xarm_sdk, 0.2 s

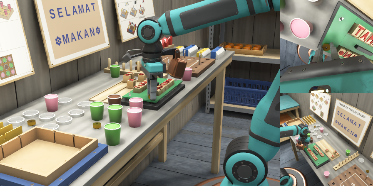R 391 23 48, 0 -1 -100, 58 -81 1, 24. Camera -34 1165 455, 36 -88 -31, -93 -38 -1
arm.set_servo_cartesian([390.6, 22.8, 48.1, 179.6, 0.0, 35.8])
arm.set_gripper_position(184)

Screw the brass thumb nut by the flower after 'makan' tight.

arm.set_servo_cartesian([390.7, 23.4, 48.2, 179.6, 0.1, 27.9])
arm.set_gripper_position(113)
